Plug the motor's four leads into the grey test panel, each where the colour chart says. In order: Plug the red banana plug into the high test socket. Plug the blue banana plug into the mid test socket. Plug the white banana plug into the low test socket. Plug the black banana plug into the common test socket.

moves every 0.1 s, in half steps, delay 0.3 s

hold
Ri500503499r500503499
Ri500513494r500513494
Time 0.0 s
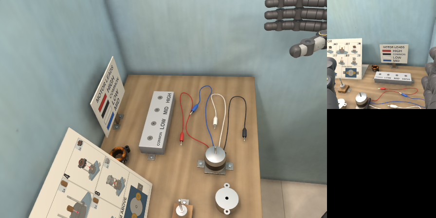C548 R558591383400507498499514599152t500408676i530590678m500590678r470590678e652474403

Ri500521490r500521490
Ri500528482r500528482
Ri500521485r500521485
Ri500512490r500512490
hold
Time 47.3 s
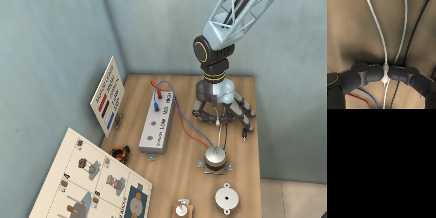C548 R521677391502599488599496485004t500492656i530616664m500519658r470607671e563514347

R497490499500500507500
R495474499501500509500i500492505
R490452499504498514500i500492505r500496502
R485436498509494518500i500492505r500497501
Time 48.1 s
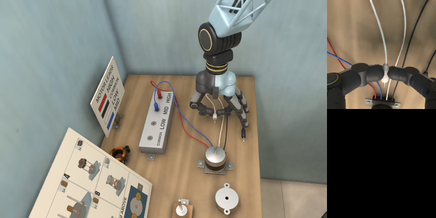C548 R516662390486599497599514495004t500492656i530602673m500519658r470598675e570499347

R458462492538474524500
R458468492539474523500
R456472493540474520500
R454476493542476519500e496506500
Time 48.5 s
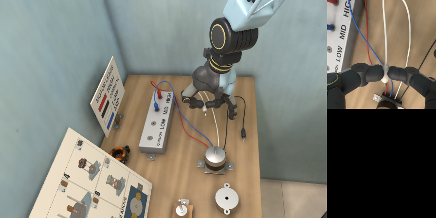C548 R506653389466592518593531520004t500492656i530595676m500519658r470594676e579487351

R452482489544478516500e476516472
R452486489546480515500e464526456
R452490494548482514500
R452496494548486514500
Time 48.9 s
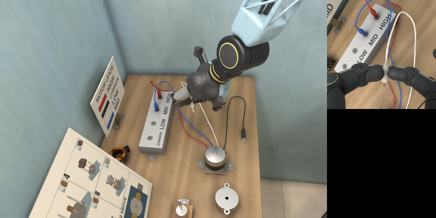C548 R496647388450578538583531547004t500492656i530595676m500519658r470594676e579487351

R451500492550490514500
R451502492552494513500
R449506493551500511500
R449512496549506512500
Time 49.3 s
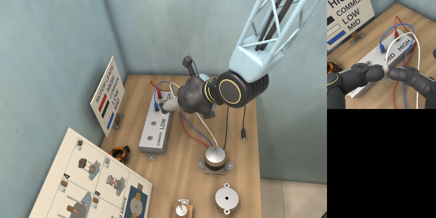C548 R487646387440559554575520563004t500492656i530595676m500519658r470594676e568496338

R449522496548516514500e443622424
R451530496541524515500e453630456
R462538499529526513500e466616478
R475540505515522510500
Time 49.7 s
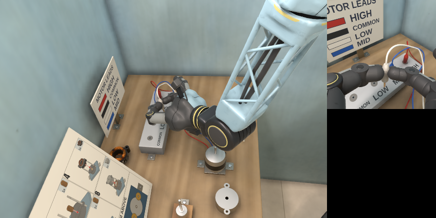C548 R474647387440527575578501563004t500492656i530595676m500519658r470594676e556517321

R484536505507514508500
R490530503500508504500
R495518503
hold
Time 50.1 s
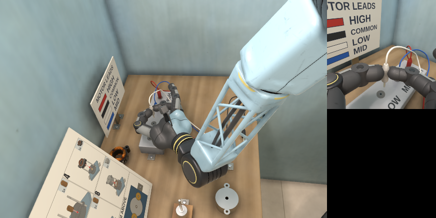C548 R469654388449516585586499551004t500492656i530595676m500519658r470594676e551537318

hold
R500502500
R501510502498500501500
R501518502496502500500
R501518502
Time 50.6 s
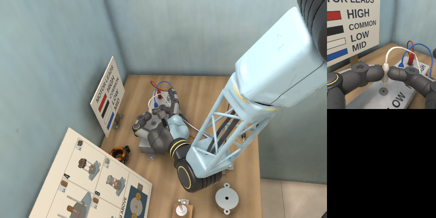C548 R469656388450516585586500550004t500492656i530595676m500519658r470594676e551540319

R499512503
R499510503
R499508503
R501508502
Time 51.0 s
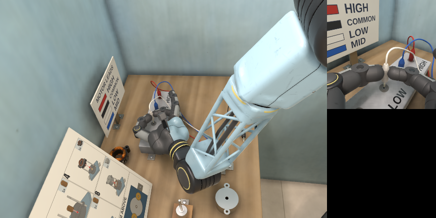C548 R469660388451517585587501549004t500492656i530595676m500519658r470594676e550542320

R500508500
hold
hold
R502508499
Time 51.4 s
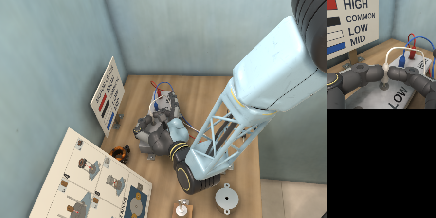C548 R469661388451517585587502549004t500492656i530595676m500519658r470594676e550544320

R502510496499500498500
R504514495496500498500
R502512496493500497500
R502514496492498495500
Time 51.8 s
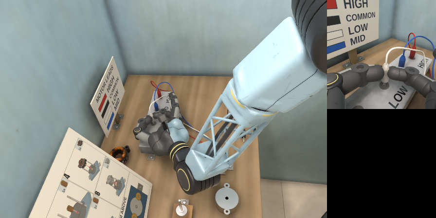C548 R469662388451518585587501549004t500492656i530595676m500519658r470594676e550544320

R502516496492498495500
R504520495493500497500
R505522497
R503522498
